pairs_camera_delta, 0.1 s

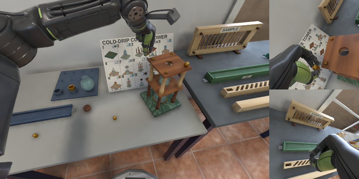R 491 -172 427, 0 67 75, 37 -70 62, 0, tips 15 41 123, 18 52 125, 7 44 68, -10 41 61, -22 40 55. L 49 -154 498, 1 64 77, -39 71 -58, 10, tips 15 -35 123, 24 -59 125, 6 -61 124, -10 -43 56, -22 -42 51. Base. Camera 1303, 0 -66 -75

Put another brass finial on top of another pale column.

R: position x=+0 y=+0 z=+0 thumb thumb_x=+1 thumb_y=+3 thumb_z=-1 index index_x=+0 index_y=-2 index_z=-1 middle middle_x=+0 middle_y=+0 middle_z=+0 ring ring_x=+0 ring_y=+0 ring_z=+0 little little_x=+0 little_y=+0 little_z=+0 | L: position x=+46 y=-24 z=-1 rotation rx=+0.4 ry=+5.7 rz=+6.4 grip=-10 thumb thumb_x=+1 thumb_y=-15 thumb_z=-6 index index_x=-2 index_y=+8 index_z=-3 middle middle_x=+0 middle_y=+8 middle_z=-3 ring ring_x=+0 ring_y=+0 ring_z=+0 little little_x=+0 little_y=+0 little_z=+0 | base forward=+0 left=+0 turn_left=+0.0
